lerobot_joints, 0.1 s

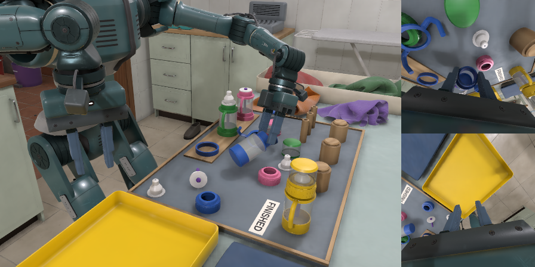R joints 121 79 -116 113 -83 92 -113, 381 -384 1015, 0 0 -100, -56 -83 0, 34. L joints 75 30 -84 78 -82 72 90, 518 72 891, -8 -41 -91, 73 -65 22, 43. Torso joints 404. Base. Camera 755 -716 1291, -43 79 -43, 88 48 0
{"right_j1.pos": 121.4, "right_j2.pos": 79.3, "right_j3.pos": -116.4, "right_j4.pos": 113.2, "right_j5.pos": -82.8, "right_j6.pos": 92.1, "right_j7.pos": -113.0, "right_grip.pos": 31, "left_j1.pos": 75.0, "left_j2.pos": 29.5, "left_j3.pos": -84.3, "left_j4.pos": 77.5, "left_j5.pos": -81.8, "left_j6.pos": 71.7, "left_j7.pos": 89.9, "left_grip.pos": 39, "t1.pos": 403.6, "forward.pos": 0.0, "left.pos": 0.0, "turn_left.pos": 0.0}

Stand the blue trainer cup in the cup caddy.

{"right_j1.pos": 121.4, "right_j2.pos": 79.3, "right_j3.pos": -116.4, "right_j4.pos": 113.2, "right_j5.pos": -82.8, "right_j6.pos": 92.1, "right_j7.pos": -113.0, "right_grip.pos": 31, "left_j1.pos": 75.4, "left_j2.pos": 31.3, "left_j3.pos": -84.2, "left_j4.pos": 82.1, "left_j5.pos": -84.3, "left_j6.pos": 70.0, "left_j7.pos": 84.3, "left_grip.pos": 32, "t1.pos": 403.6, "forward.pos": -0.1, "left.pos": 0.1, "turn_left.pos": 0.0}
